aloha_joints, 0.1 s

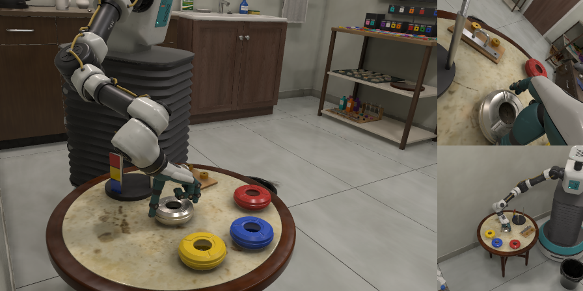R joints 21 56 67 95 -77 -87, 426 -525 540, 2 2 -100, 50 87 3, 96, tips 15 -12 123, 24 106 124, 6 106 125, -10 40 66, -22 39 59. Torso joints 138. Base. Camera 769 -1250 1030, -29 88 -38, 94 34 6
[0.370, 0.983, 1.167, 1.662, -1.342, -1.516, 1.00, 0.015, -0.012, 0.123, 0.024, 0.106, 0.124, 0.006, 0.106, 0.125, -0.010, 0.040, 0.066, -0.022, 0.039, 0.059, 0.138, 0.000, 0.000, 0.000]

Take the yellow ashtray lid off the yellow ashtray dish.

[0.360, 1.000, 1.182, 1.679, -1.335, -1.499, 1.00, 0.015, -0.012, 0.123, 0.024, 0.106, 0.124, 0.006, 0.107, 0.125, -0.010, 0.040, 0.066, -0.021, 0.039, 0.059, 0.138, 0.000, 0.000, 0.000]
